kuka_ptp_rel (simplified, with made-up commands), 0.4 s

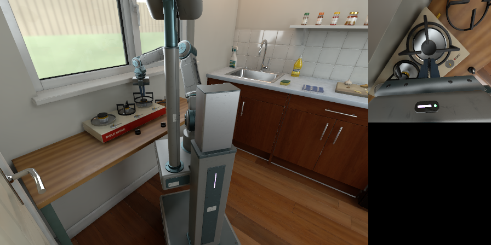R joints 9 35 55 89 -34 68 61, 550 246 171, 9 0 -100, -15 -99 -1, 5. Torso joints 428. Base. Camera -701 273 605, 85 -23 -48, -26 -97 0

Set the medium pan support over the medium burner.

PTP_REL {A1 -0.58, A2 0.51, A3 -1.33, A4 2.64, A5 -1.26, A6 -3.34, A7 1.50}
GRIP(0.4)
